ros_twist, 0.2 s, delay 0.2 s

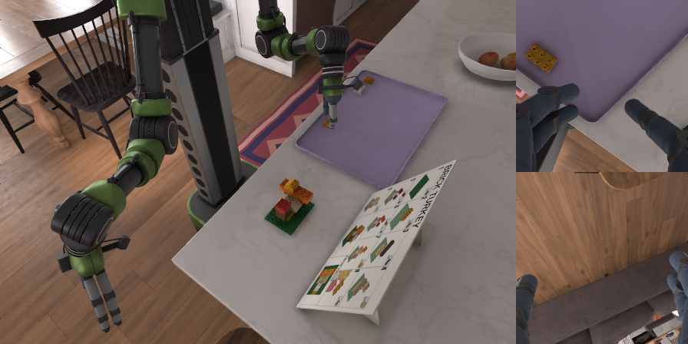R 387 -744 184, 27 -40 -88, 94 -6 32, 126, tips 0 -75 146, 12 74 147, -12 74 147. L 468 49 139, 3 4 -100, 61 -79 -1, 45, tips 0 32 145, 12 -31 147, -12 -31 146. Base. Camera 827 -681 872, -43 45 -78, 78 63 -7

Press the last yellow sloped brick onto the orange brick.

right_twist: {linear: {x: 0.000, y: 0.000, z: 0.000}, angular: {x: 0.00, y: 0.00, z: 0.00}}
right_gripper: {position: 0.126}
right_thumb: {thumb_x: 0.000, thumb_y: 0.000, thumb_z: 0.000}
right_index: {index_x: 0.000, index_y: 0.000, index_z: 0.000}
right_middle: {middle_x: 0.000, middle_y: 0.000, middle_z: 0.000}
left_twist: {linear: {x: -0.028, y: 0.234, z: -0.034}, angular: {x: -0.14, y: 0.13, z: 0.55}}
left_gripper: {position: 0.045}
left_thumb: {thumb_x: 0.000, thumb_y: 0.000, thumb_z: 0.000}
left_index: {index_x: 0.000, index_y: 0.000, index_z: 0.000}
left_middle: {middle_x: 0.000, middle_y: 0.000, middle_z: 0.000}
cmd_vel: {linear: {x: 0.000, y: 0.000}, angular: {z: 0.00}}
